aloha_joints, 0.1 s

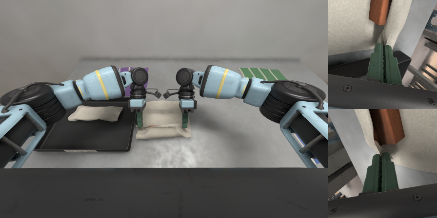R joints 102 20 -93 77 112 -101 -29, 420 -95 845, -64 -1 -77, 77 -4 -64, 2. L joints 100 21 -90 78 110 -103 -31, 423 108 845, -65 0 -76, -76 -2 65, 1. Torso joints 414. Base. Head 0 55. Camera 182 0 1310, 57 0 -82, 0 -100 0
[1.740, 0.373, -1.569, 1.353, 1.926, -1.806, -0.533, 0.01, 1.774, 0.345, -1.625, 1.351, 1.963, -1.764, -0.504, 0.02, 0.414, 0.000, 0.000, 0.000, -0.001, 0.960]

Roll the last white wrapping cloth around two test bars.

[1.741, 0.365, -1.568, 1.332, 1.924, -1.814, -0.545, 0.00, 1.772, 0.337, -1.624, 1.334, 1.968, -1.772, -0.511, 0.00, 0.414, 0.000, 0.000, 0.000, 0.000, 0.959]
